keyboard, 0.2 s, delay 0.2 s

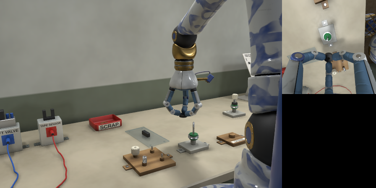R 131 255 779, 0 100 1, -31 0 -95, 19, tips 0 -19 132, 15 8 132, -15 8 133. Base. Camera 379, -1 23 97, 100 3 0

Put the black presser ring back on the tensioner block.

> d6 f6 w3 q1 x15 index 0 1 0
